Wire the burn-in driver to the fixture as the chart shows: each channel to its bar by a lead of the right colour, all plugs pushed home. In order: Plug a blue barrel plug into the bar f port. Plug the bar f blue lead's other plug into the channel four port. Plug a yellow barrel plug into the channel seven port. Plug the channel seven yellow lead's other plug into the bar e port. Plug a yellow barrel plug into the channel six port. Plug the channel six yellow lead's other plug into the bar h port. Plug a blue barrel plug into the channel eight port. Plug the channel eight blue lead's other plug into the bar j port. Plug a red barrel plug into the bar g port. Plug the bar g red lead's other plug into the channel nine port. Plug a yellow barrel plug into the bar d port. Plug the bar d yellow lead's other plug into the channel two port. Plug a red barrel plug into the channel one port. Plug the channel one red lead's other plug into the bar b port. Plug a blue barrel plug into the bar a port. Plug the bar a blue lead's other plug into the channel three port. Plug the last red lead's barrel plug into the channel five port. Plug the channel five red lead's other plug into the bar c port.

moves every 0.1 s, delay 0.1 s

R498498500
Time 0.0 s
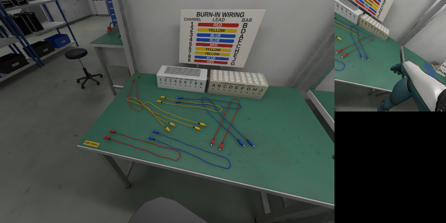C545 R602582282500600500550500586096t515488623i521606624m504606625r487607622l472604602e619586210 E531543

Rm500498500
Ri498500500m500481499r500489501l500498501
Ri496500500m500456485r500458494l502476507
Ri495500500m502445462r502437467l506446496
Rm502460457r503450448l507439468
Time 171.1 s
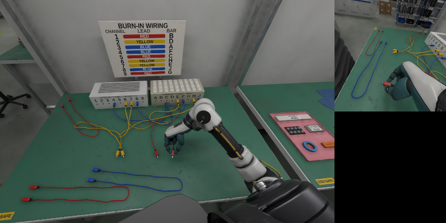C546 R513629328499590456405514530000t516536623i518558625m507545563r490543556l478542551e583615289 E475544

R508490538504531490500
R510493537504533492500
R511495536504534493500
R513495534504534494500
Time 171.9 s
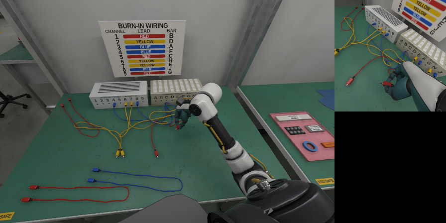C546 R522624357484594471468522592000t516536623i519558625m507545563r490543556l478542551e575618293 E475544

R517499529505536500500
R517500528505536501500
R516500527505535502500
R516501527506536503500
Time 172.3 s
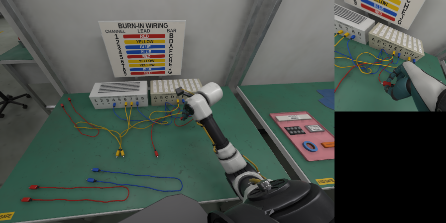C546 R529624370472595488515516598000t516536623i519558625m507545563r490543556l478542551e568620292 E475544

R515501527507535504500
R514502526507535504500
R513502526508535504500t506523491
R512504525509535504500
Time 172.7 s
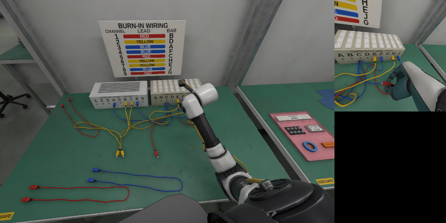C546 R534625381466593511558511581000t516536623i519558625m507545563r490543556l478542551e559622293 E475544

R510505525510535504500
R508507525511534503500
R506509527511534502500
R503514528512532501500
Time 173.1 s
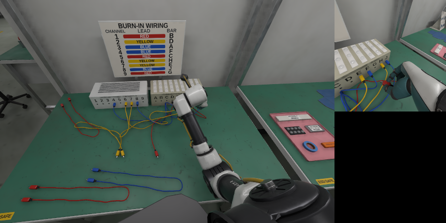C546 R539627393473588538588507548000t519536624i519558625m507545563r490543556l478542551e547623296 E475544

R500517528512529499500
R498520523509521498500t502522491
R497519519506514497500
R498516513503507498500
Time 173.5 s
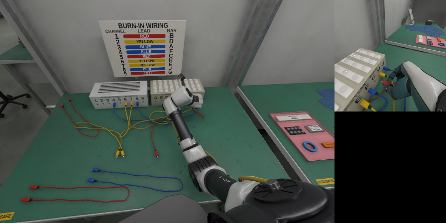C546 R540633404490582556599502515000t519536624i519558625m507545563r490543556l478542551e537620300 E475544

R499511508502503499500
R500505503
hold
hold
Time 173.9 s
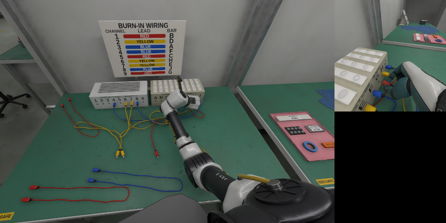C546 R540638408494581559599500511000t519536624i519558625m507545563r490543556l478542551e535619301 E475544

hold
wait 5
R501499501500498500500
R501499503500497500500
R501499503t501522491
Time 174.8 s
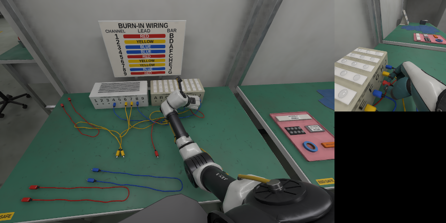C546 R540638408493581558599500512000t519536624i519558625m507545563r490543556l478542551e536619301 E475544

R499498503
R499498503
R499498503
R499498502
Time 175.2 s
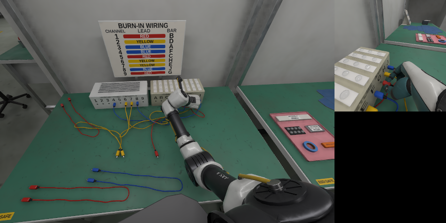C546 R540638410492581558599500513000t518536624i518558625m507545563r490543556l478542551e536618302 E475544

R499497502
hold
R499498501500499500500
hold
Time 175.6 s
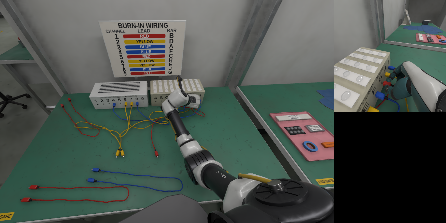C546 R540638411492581558599500513000t517536624i518558625m507545563r490543556l478542551e536618303 E475544

hold
R498498501500503500500t504526488i503474487
R497498502500506500500t505531485i504469483
R497498503500507500500t505531484
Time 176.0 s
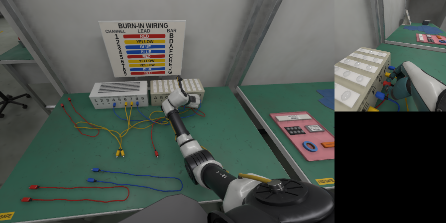C546 R540638411493581558599500512000t517536624i516558625m507545563r490543556l478542551e534617304 E475544

R498498504501506499500t506532484
R498498505501505500500
R499498505
R499499505
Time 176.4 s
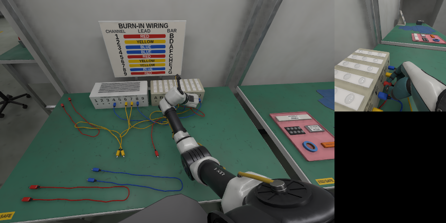C546 R539638412498581559600500504000t515537624i516558624m507545563r490543556l478542551e532615307 E475544

R499499505
hold
hold
R500499500500497500500
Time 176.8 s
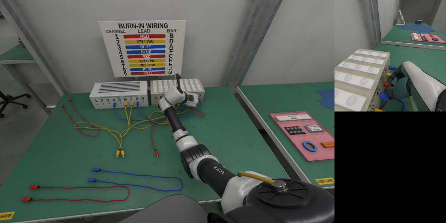C546 R539638413498581559600500504000t515537623i516558624m507545563r490543556l478542551e532614307 E475544

R501499498500494500500
R502499497500492500500
R502498496500493499500
hold
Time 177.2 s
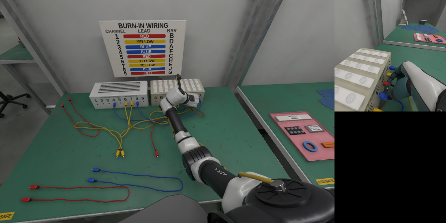C546 R540638412493581558599500511000t517536624i516558624m507545563r490543556l478542551e535617304 E475544

R500498497500498500500
hold
hold
Rt502525489i504476489
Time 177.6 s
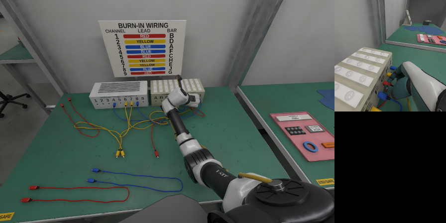C546 R540638412492581558599500514000t518536624i516558624m507545563r490543556l478542551e535617303 E475544

Rt500509497i501491497
R500498498t500499500i499501500
Rt500497500i499503500
Rt500497500i500503500
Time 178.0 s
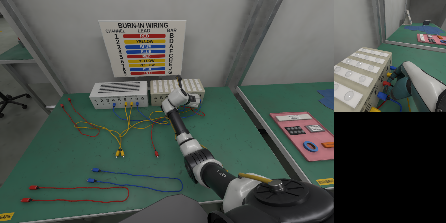C546 R540638412492581558599500514003t518534624i516559625m507545563r490543556l478542551e535617303 E475544

hold
Ri500499500
Rt499498500i499500500m500500502r500498502l500499502
Rt498497500i499501500m500497504r500499504l501498503
Ri500502500m500499507r500497505l501498505
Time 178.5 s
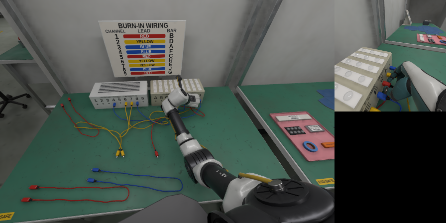C546 R540638412492581558599500514007t518531624i516561625m507545564r490542557l478541552e535617304 E475544

Rt498499500i500502500m499500504r500499506l500500504
Rm499500503l500500503
Rm500500502r500501503
R500498498t499499501i499502501m500500502r500500502l500500501
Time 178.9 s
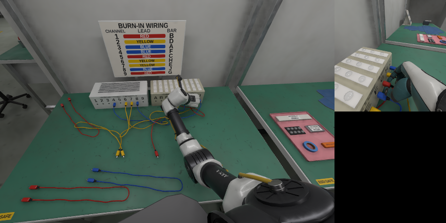C546 R540638412492581558599500514008t516530624i516563625m506543570r490540563l478540557e535617304 E475544

Rm500500502l500500501
Rm500500502
Rt499499500
Rm500501501l501499501
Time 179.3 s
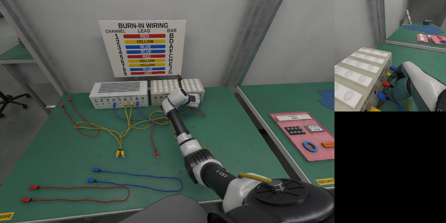C546 R540638412492581558599500514009t515530625i515564626m507543572r490540565l478540558e536617304 E475544

R500495497500501499500t499496500i500504500m500501501
R500489493500503499500i499504500r500500501
R499480487498504497500i499505500m500500501
R498474480495504494500t500499500i500501500
R496474475487501490500t500501500i500499500
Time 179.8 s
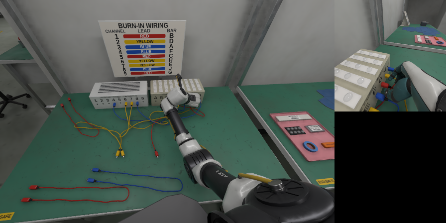C546 R540633408496582557599498511015t515526625i515568626m507544574r490540566l479539559e534617303 E475544

R493480472478497486500
R490489472471493485500i500499500
R489497474468491485500
R489504476467489486500
